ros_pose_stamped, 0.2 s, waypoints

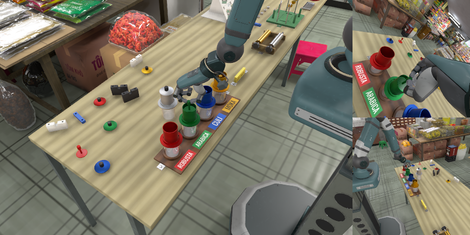R 435 243 159, 2 1 -100, 86 51 3, 2, tips 18 33 107, 19 56 108, 6 44 67. Base. Camera -3 754 775, 49 -50 -71, -75 -66 -5
pose: {position: {x: 0.4351, y: 0.2431, z: 0.1591}, orientation: {x: 0.493, y: 0.870, z: 0.012, w: 0.006}}
gripper: {position: 0.0018}
thumb: {thumb_x: 0.0182, thumb_y: 0.0333, thumb_z: 0.1066}
index: {index_x: 0.0190, index_y: 0.0564, index_z: 0.1085}
middle: {middle_x: 0.0062, middle_y: 0.0438, middle_z: 0.0670}
base: {forward: 0.0000, left: 0.0000, turn_left: 0.000}

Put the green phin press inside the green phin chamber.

pose: {position: {x: 0.4351, y: 0.2431, z: 0.1391}, orientation: {x: 0.496, y: 0.868, z: 0.011, w: 0.007}}
gripper: {position: 0.0000}
thumb: {thumb_x: 0.0181, thumb_y: 0.0346, thumb_z: 0.1055}
index: {index_x: 0.0187, index_y: 0.0535, index_z: 0.1061}
middle: {middle_x: 0.0061, middle_y: 0.0439, middle_z: 0.0669}
base: {forward: 0.0002, left: 0.0000, turn_left: 0.000}
